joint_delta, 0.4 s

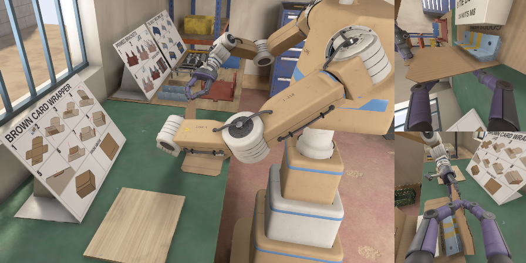R joints 40 25 -37 97 -57 -10 139, 456 -13 188, 29 86 -43, 95 -32 -1, 0, tips 0 -5 144, 0 8 146. L joints 53 27 -62 58 -52 30 27, 470 74 93, 8 -91 -40, -9 40 -91, 50, tips 0 33 146, 0 -33 147. Torso joints 536. Base. Camera 259 987 664, 15 -84 -52, -98 -19 2

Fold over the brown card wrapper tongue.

R498514483520525493390500t500529480i500455463 L500501501502499499502499t500500500i500500500 B500500500
